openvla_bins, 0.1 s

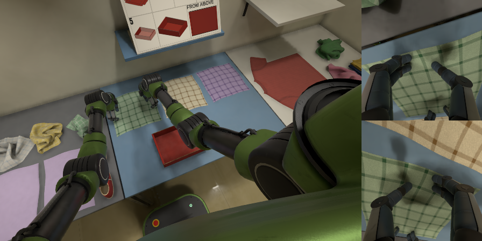R -182 -107 1019, 1 50 86, 73 59 -35, 39, tips 0 -28 145, 12 28 146, -12 28 146. L -366 -38 978, 0 50 87, -2 -87 50, 40, tips 0 28 145, 12 -28 146, -12 -28 146. Base. Camera 842, 0 -50 -86

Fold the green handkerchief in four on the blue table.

128 128 128 128 128 128 73 128 131 128 128 126 129 128 125 129 128 128 128 128 128 128 72 128 125 127 128 132 128 128 131 128 128 128 128
